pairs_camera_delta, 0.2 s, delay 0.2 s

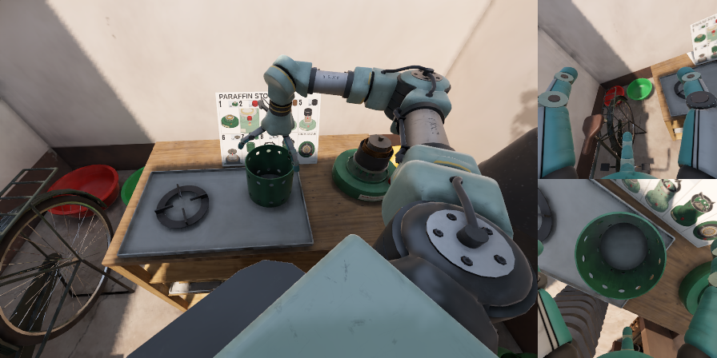R 20 -96 685, -6 60 80, 99 -3 10, 142, tips 0 -109 127, 95 55 129, -93 54 131. L -522 20 148, -23 -46 86, 96 -23 14, 142, tips 0 82 147, 71 -41 147, -71 -41 147. Base. Head -38 49. Camera 1519, 0 -66 -75

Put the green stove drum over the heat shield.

R: position x=-17 y=+15 z=+11 rotation rx=-4.5 ry=+3.1 rz=-1.4 thumb thumb_x=+0 thumb_y=+1 thumb_z=+0 index index_x=+1 index_y=+0 index_z=-1 middle middle_x=-3 middle_y=+2 middle_z=-3 | L: position x=+0 y=+0 z=-1 | base forward=+0 left=+0 turn_left=+0.0 | head pan=+0.1 tilt=+0.0
